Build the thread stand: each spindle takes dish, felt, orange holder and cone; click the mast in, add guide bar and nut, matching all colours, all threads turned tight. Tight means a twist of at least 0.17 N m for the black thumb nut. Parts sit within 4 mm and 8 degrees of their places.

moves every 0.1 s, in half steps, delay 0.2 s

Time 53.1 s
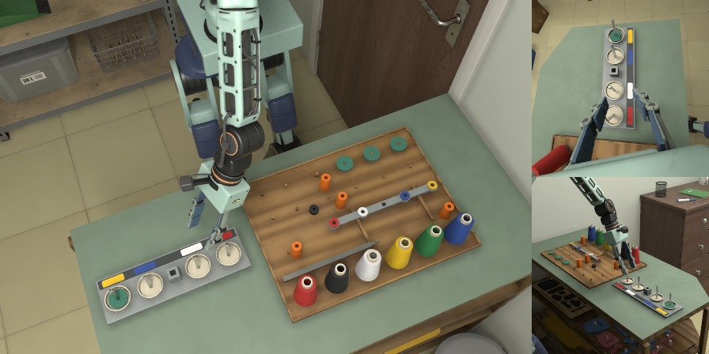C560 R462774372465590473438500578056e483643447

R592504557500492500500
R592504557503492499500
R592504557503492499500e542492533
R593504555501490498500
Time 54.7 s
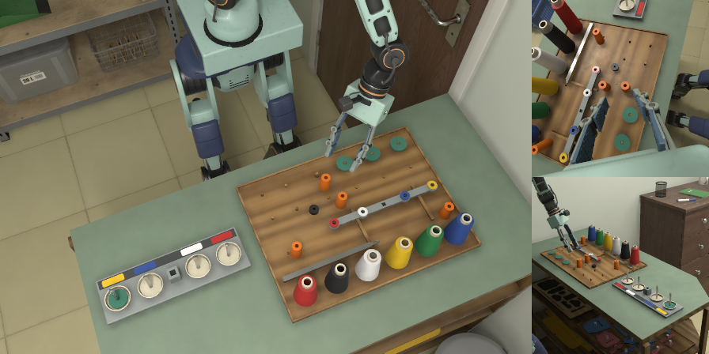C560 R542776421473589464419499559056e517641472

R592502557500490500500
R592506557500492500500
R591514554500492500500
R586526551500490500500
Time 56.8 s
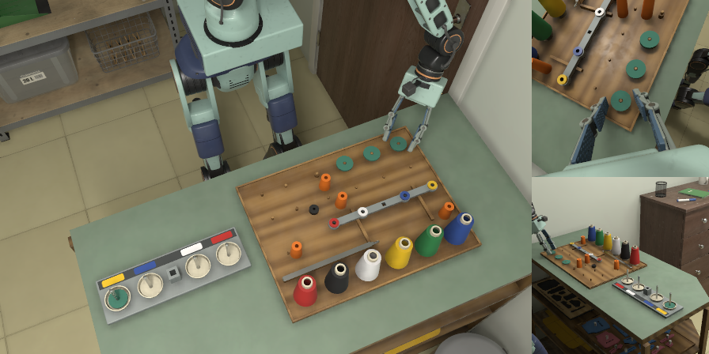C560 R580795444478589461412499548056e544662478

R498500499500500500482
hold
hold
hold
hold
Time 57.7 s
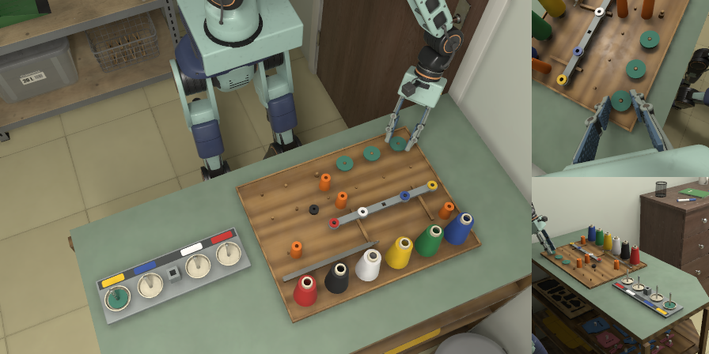C560 R580795444478589461412499548042e544662478

R456454473500504500500
R432466458500506500500
R417476448500506500500
R410484442502506501500
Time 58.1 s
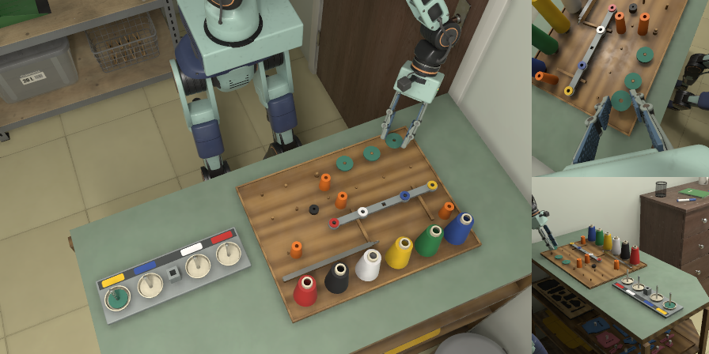C560 R574786440478589461413500549042e538655478

R410490442501508503500
R410492444499508502500
R410492444500506500500
R410490444500506500500
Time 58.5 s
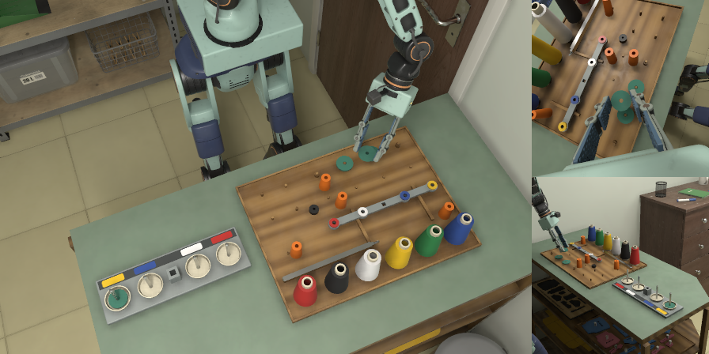C560 R555783427475589463416499554042e528647473

R410490444500508500500
R411490445499508502500
R410490442499508502500
R409490441500506500500
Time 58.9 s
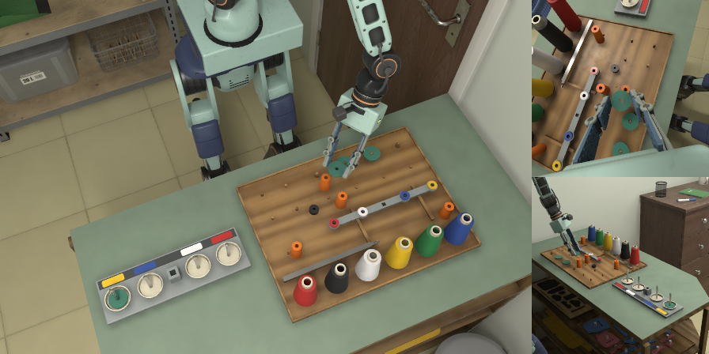C560 R537781417474590464418500557042e518643469

R410490444500506500500e465490484
R410490444499506502500
R410490442499508502500
R410490442500508500500
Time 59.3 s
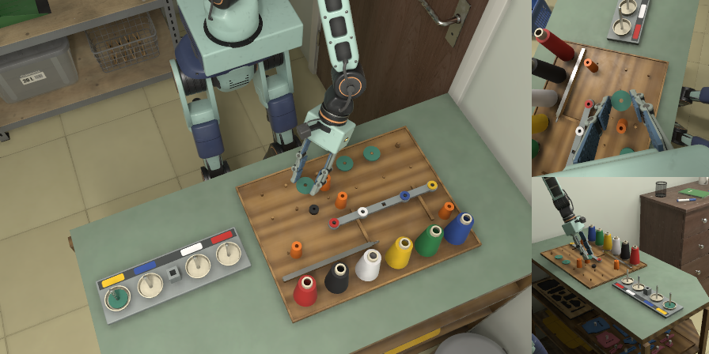C560 R518779405473590466421500561042e510640465

R410490444500506500500
R411490445497506501500
R410488442497508501500
R410490442500508500500
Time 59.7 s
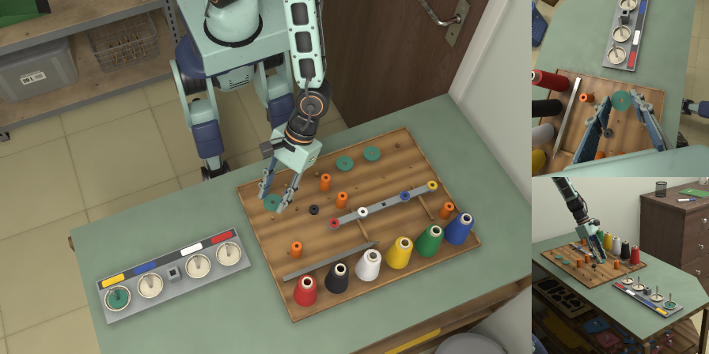C560 R496777391470590467425499566042e502639459

R410490444500506500500
R408490443499506502500
R410490442497506501500
R410490442497506501500
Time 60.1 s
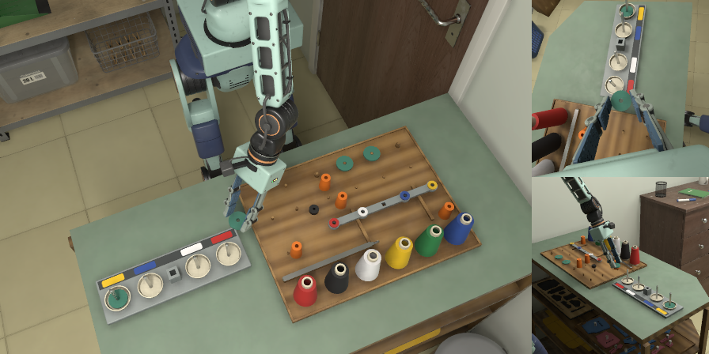C560 R476775379469590469428499570042e492640453

R410488444499506502500
R410490444500508500500
R410490442498508499500
R411492445497506501500
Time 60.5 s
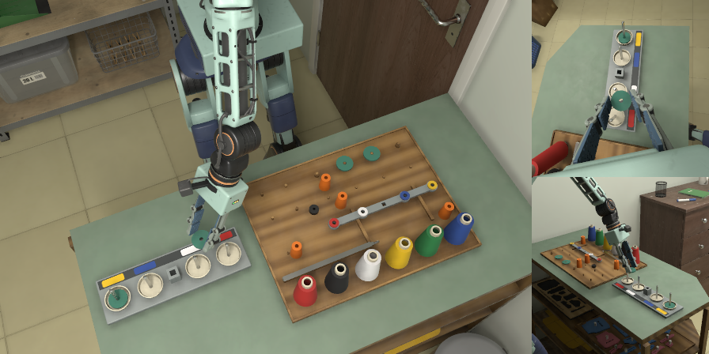C560 R456772366467590470432499573042e481643447

R410492444499506502500
R417500448499506502500
R427510453497506501500
R449518467
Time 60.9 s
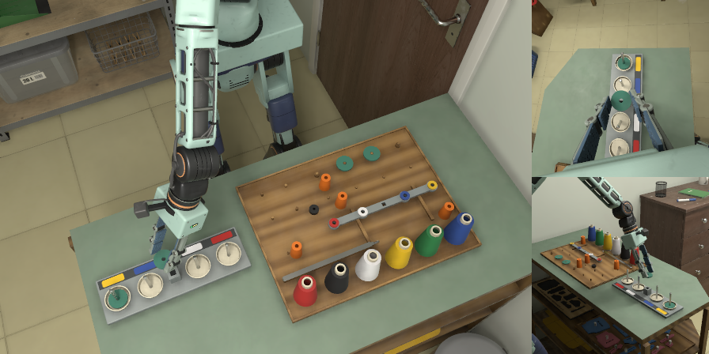C560 R437771354465590472436499577042e470648440

R476522485
R495518497
hold
hold
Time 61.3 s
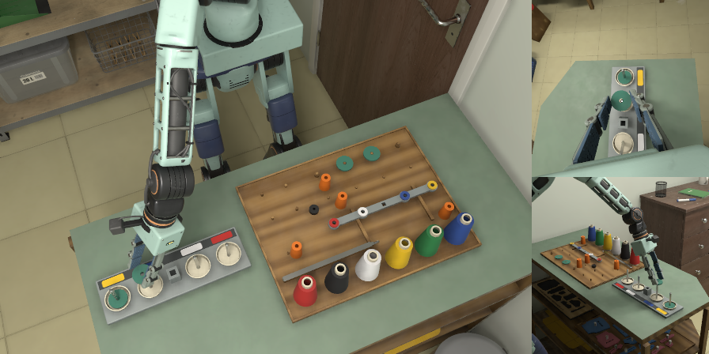C560 R428775349465589472438500578042e463655435

R500500500
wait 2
R500510500
R500520500
R500526500
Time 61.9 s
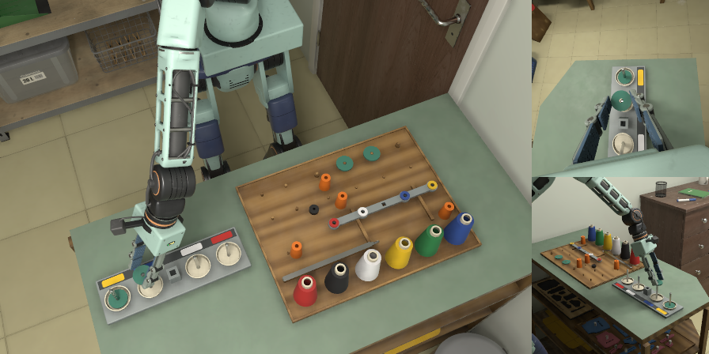C560 R428775348464589472437500578042e463655434

R500530500
R500546500
R498564499
R501558498
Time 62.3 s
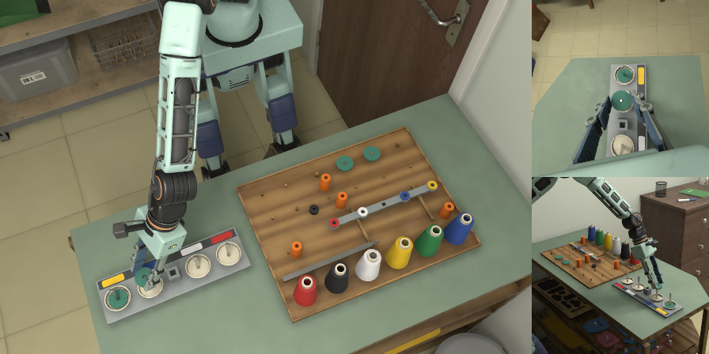C560 R428780349465589472437500578042e464658432

R500540500500500500500
R500516500
hold
R500500500
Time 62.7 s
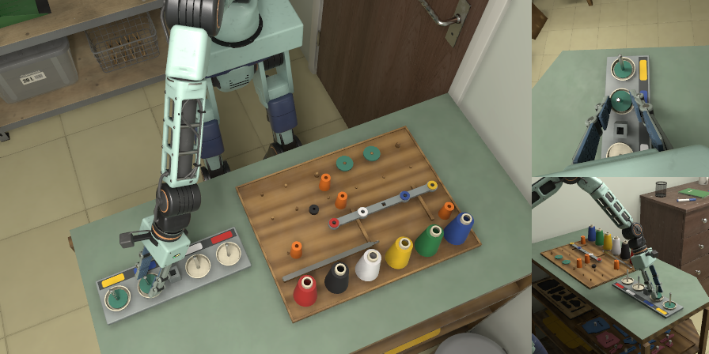C560 R428792349464589472438500578042e466665427

hold
R500500500500500500514
hold
hold
hold
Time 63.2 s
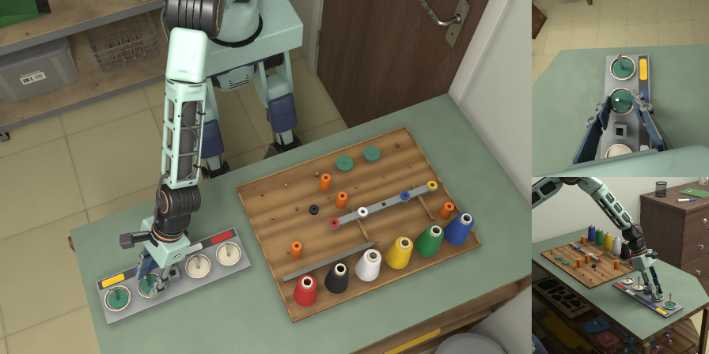C560 R428793349464589472438500578043e466665426

R500496500
R502476501
R505452503
R519430515
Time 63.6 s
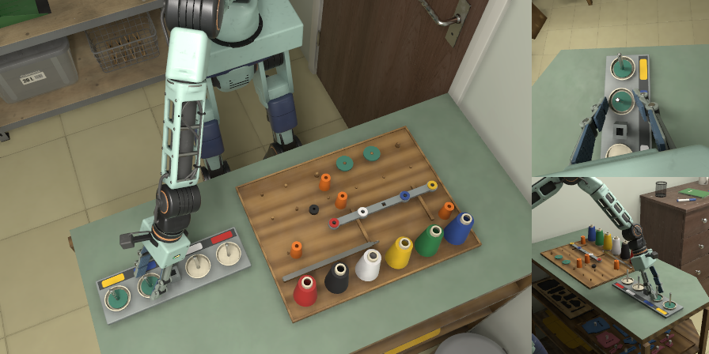C560 R428792349464589472438500578056e466665427

R539424529501496498500
R562436541503494499500
R578460549502492501500
R587482554502492501500
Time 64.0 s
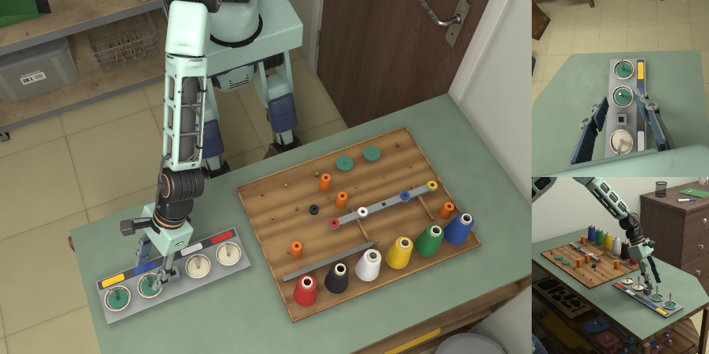C560 R433779352465589471437500577056e467655434

R589494559501492498500
R589500559501492498500
R589502559502492501500
R590504558502492501500
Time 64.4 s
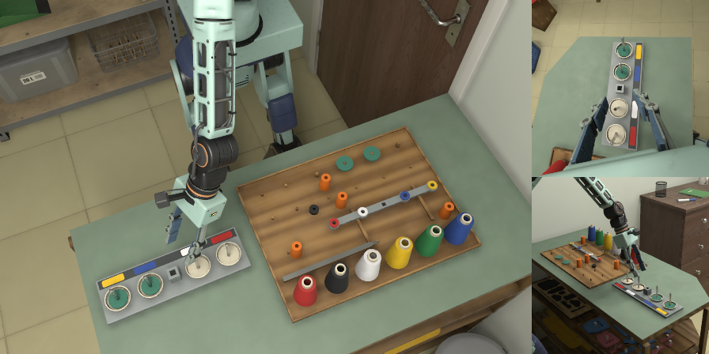C560 R451773363467589469432500573056e477645444

R591506559503492499500
R589506559503494499500e550486535
R589504559501492498500
R590504558500492500500
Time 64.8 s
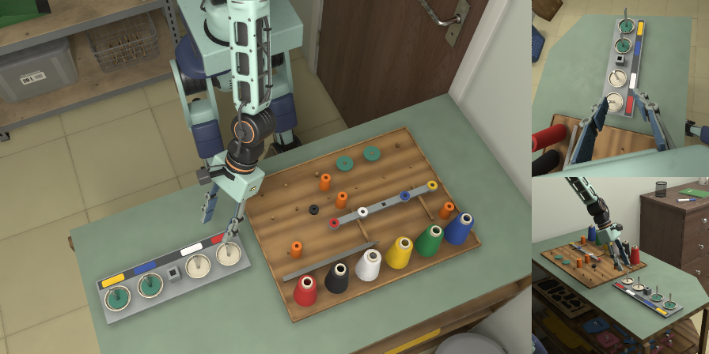C560 R470774376469589468427500569056e488640451

R590504558500492500500
R590504558502492501500
R589504559503492499500
R589504559501492498500
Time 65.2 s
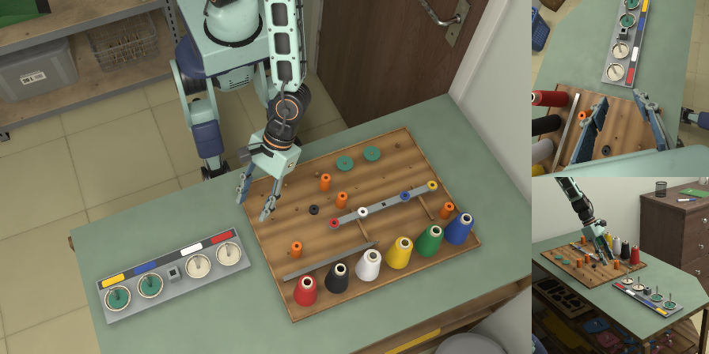C560 R489774389471589466423500564056e498638460

R587504558500492500500
R589504559502492501500
R591506559503492499500
R590504558501492498500
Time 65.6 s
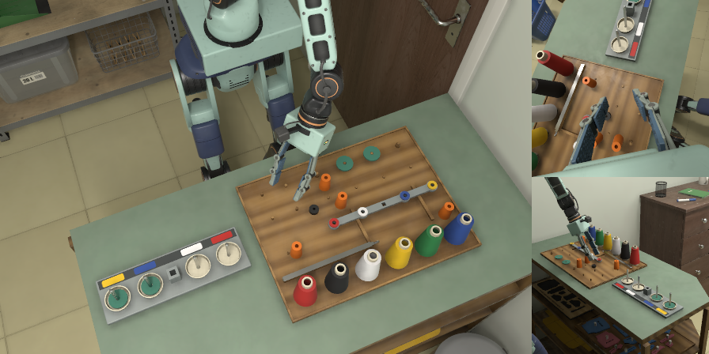C560 R509775401473589464420500560056e505637467

R587504558500492500500
R590504558500490500500
R590504558500492500500
R587504558500492500500
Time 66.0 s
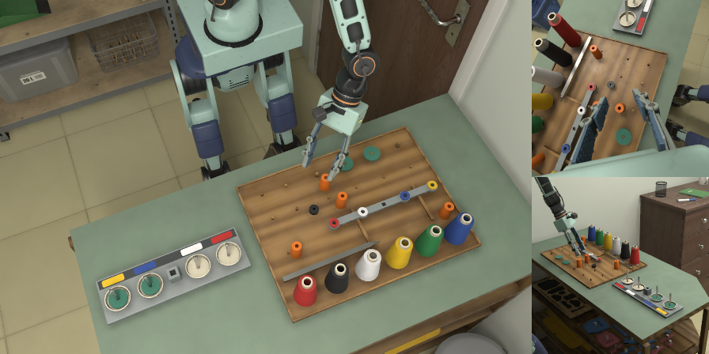C560 R528776414475589462416499554056e512638472

R588508557500492500500
R588516557501492498500
R582526554500492500500
R562542541500494500500
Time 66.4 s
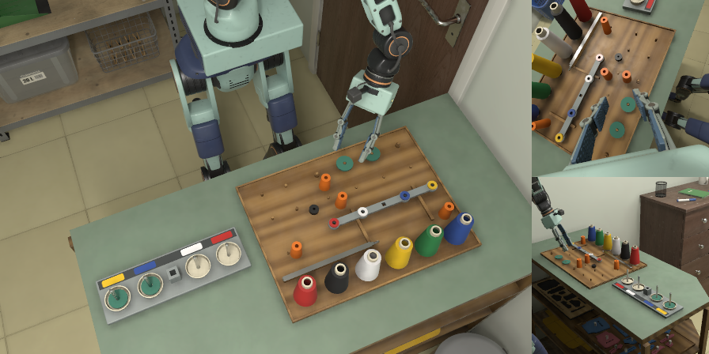C560 R548777427477589460413499549056e520641476

R541552526501496498500
R521546511
R505528503
R500512500
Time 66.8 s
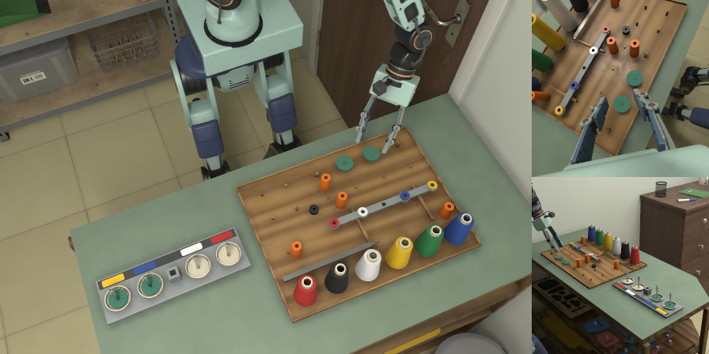C560 R561785436478589460411499545056e531648478

hold
hold
hold
hold
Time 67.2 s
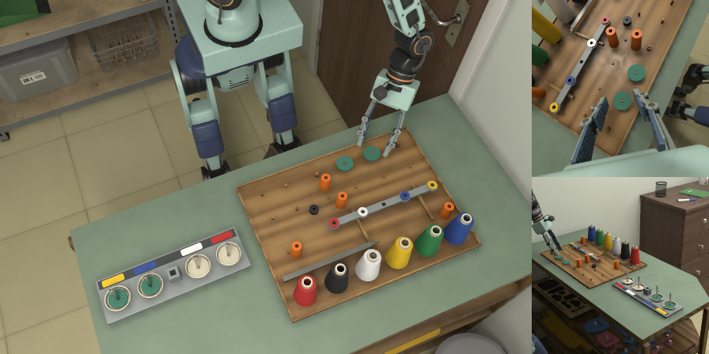C560 R562789436479589460411500545056e533651477

R500516500
R500530500
R500530500
R500520500
R500512500
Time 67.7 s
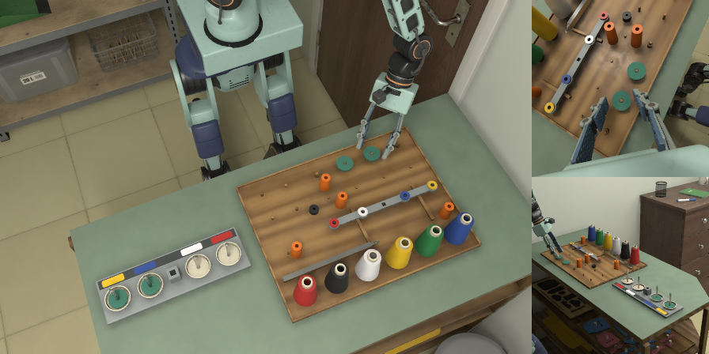C560 R562793436479589460411500545056e535653477

hold
hold
hold
R500500500500500500483
hold
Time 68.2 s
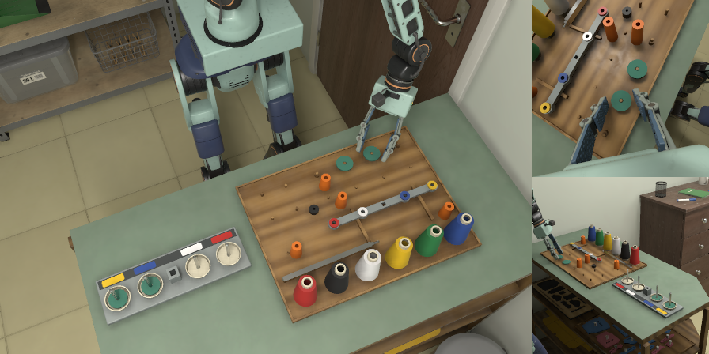C560 R562795436479589460411500545056e537655477

hold
hold
hold
hold
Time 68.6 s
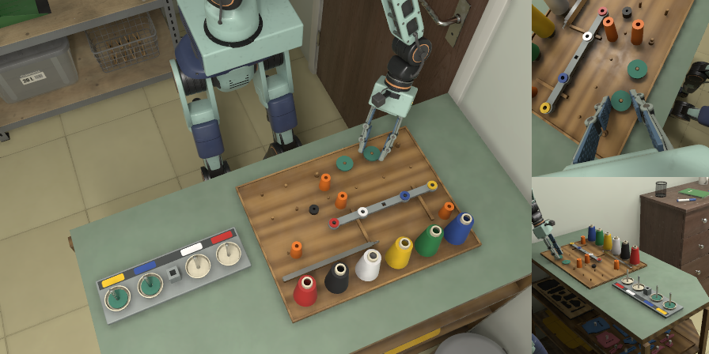C560 R562795436479589460411500545043e537655477

R498488499
R496466498
R481454488
R457454471502504501500
R434462453502508501500
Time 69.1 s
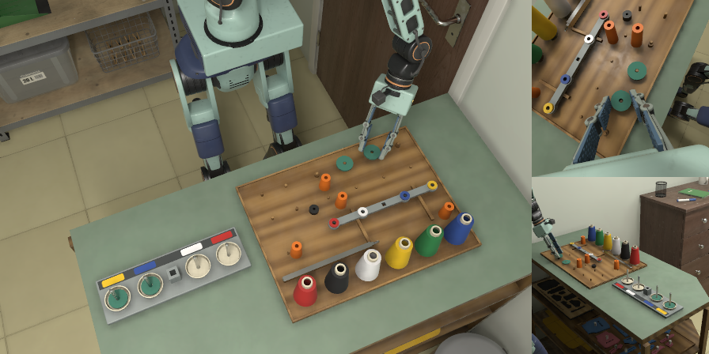C560 R562792436479589460411500545043e535652477

R421472443500510500500
R416482441500512500500
R415486438499512502500
R413488437499510502500e466486483
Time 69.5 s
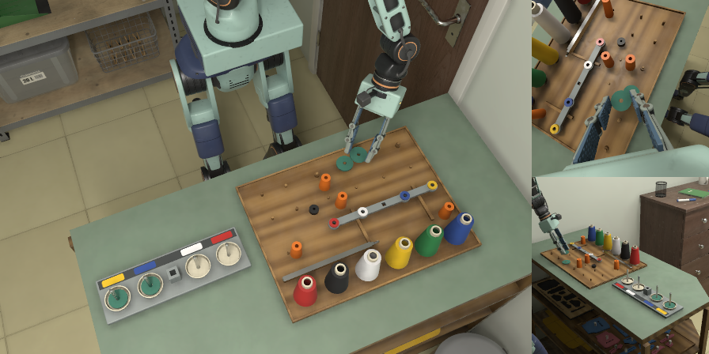C560 R549783427478590461413500549043e524645474

R414488440500510500500e466486483
R414486440500510500500
R413486437500510500500
R415488438500510500500
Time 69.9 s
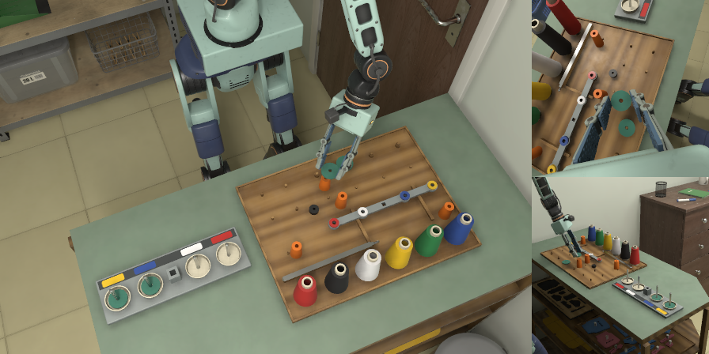C560 R531781414475590463417500556043e516641470

R414488440499512502500
R415486438499512502500
R415486438499510502500
R414486440500510500500
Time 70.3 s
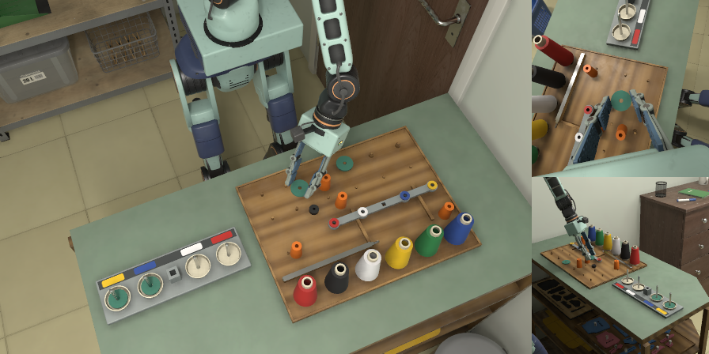C560 R512778401472590466422499563043e508640464

R414488440498510499500
R413486437497510501500
R415486438499510502500
R417486439499510502500
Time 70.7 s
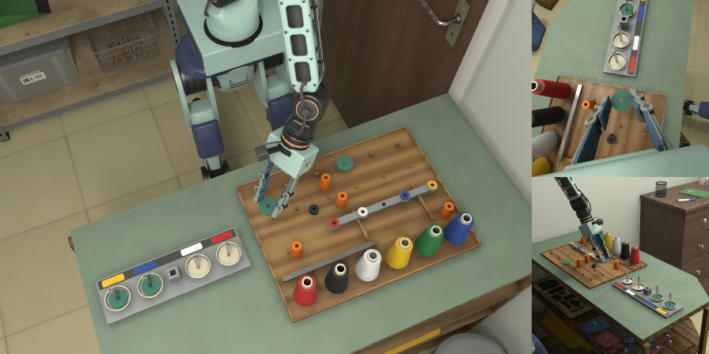C560 R493775388469590468427499569043e499640457

R414488440497510501500
R414488440497510501500
R414490440499510502500
R419498443499510502500
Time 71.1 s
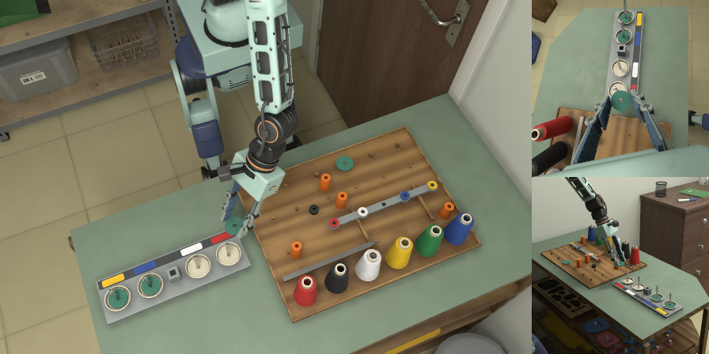C560 R475772374466589470433499574043e490642450

R434508450497508501500
R452516466497506501500
R477520484
R496516495
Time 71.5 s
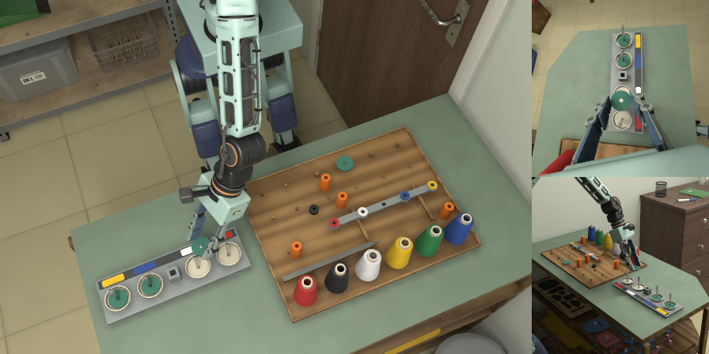C560 R458772362464589473438499579043e482646443

R501506498
hold
hold
hold
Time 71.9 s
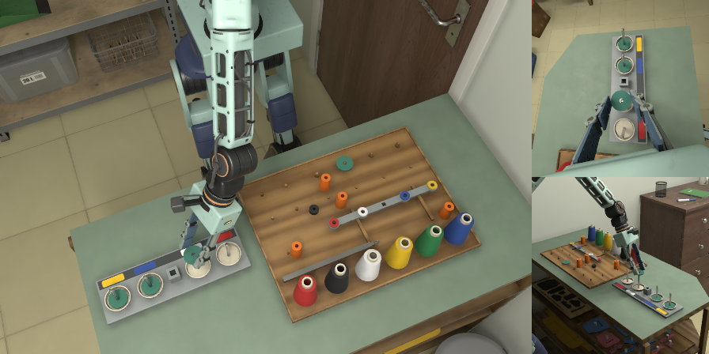C560 R455775360463589472439499579043e482649440

hold
R502510501501500498500
R502520501
R500526500
R500530500
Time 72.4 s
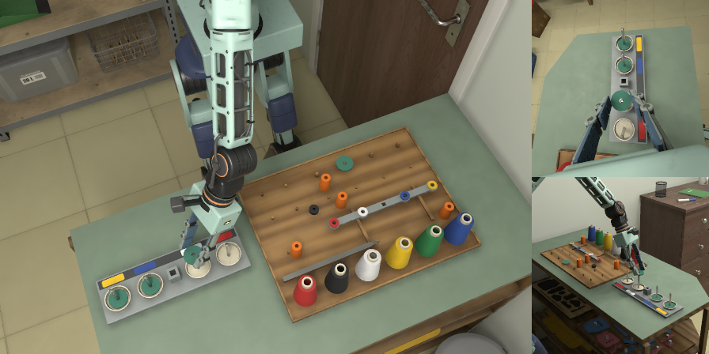C560 R455776360464589473439500579043e481649439

R500548500
R500564500
R500556500
R502538501
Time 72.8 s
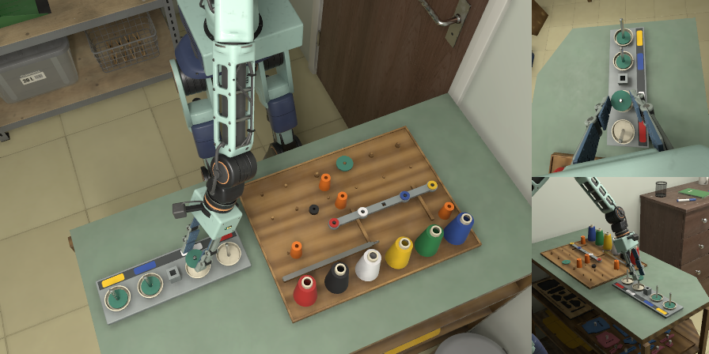C560 R455784360464589473439500579043e483653435

R500518500
hold
R500500500
hold
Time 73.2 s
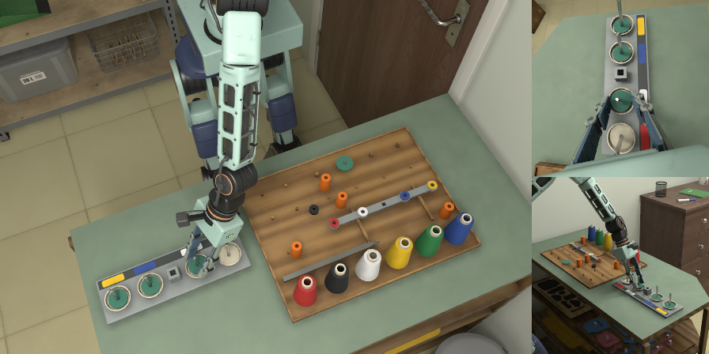C560 R455793360464589473439500579043e486659431

R500500500500500500513
hold
hold
hold
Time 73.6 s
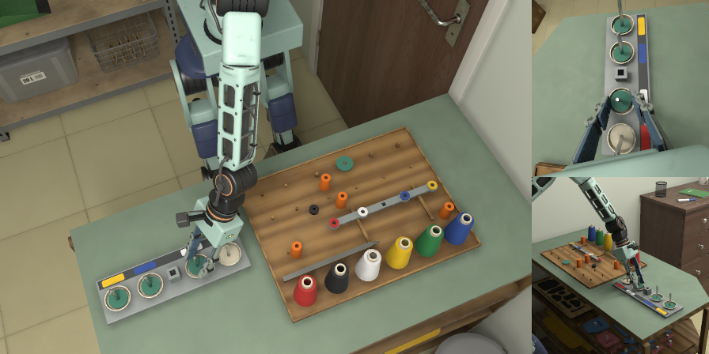C560 R455793360464589473439500579047e486659431

R500496500
R502476501
R504452505
R517432515500498500500
